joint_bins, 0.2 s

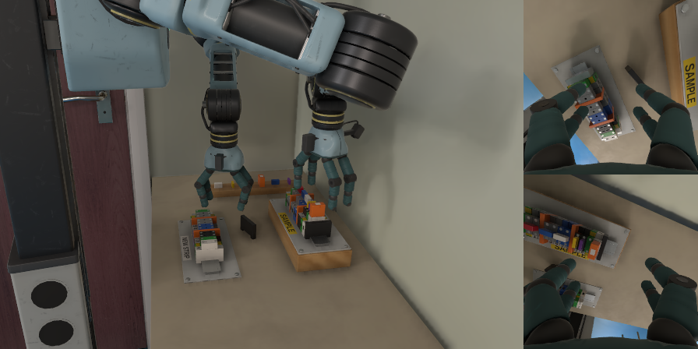R joints 70 38 -96 108 -111 77 -30, 405 -110 168, 0 0 -100, 21 -98 0, 92, tips 18 -54 131, 19 54 131, -19 54 131, -19 -54 131. L joints 69 26 -120 119 -129 68 74, 255 63 89, 1 0 -100, 85 -52 0, 66, tips 18 41 131, 19 -41 131, -19 -41 131, -19 42 131. Torso joints 857. Base. Camera -5 -832 542, 34 86 -39, 94 -35 3

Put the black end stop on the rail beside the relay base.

125 113 126 134 122 133 149 210 128 128 128 128 128 128 128 128 128 128 128 128 149 150 114 126 141 108 52 149 128 128 128 128 128 128 128 128 128 128 128 128 128 128 128 128
